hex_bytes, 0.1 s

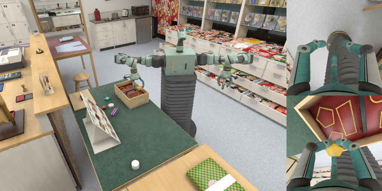R -93 812 1387, 10 99 -7, 40 3 92, 38, tips 0 -14 147, 12 6 148, -46 26 147. L 647 772 1289, 1 100 0, -46 0 -89, 50, tips 0 33 146, 28 -17 147, -29 -16 146. Base. Camera 972, -2 55 84, 100 4 0

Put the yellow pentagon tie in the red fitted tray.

7E17FA81B7E37F170ED5B800800800800800800800800800800800800800800800A5C800800800800800800800800800800800800
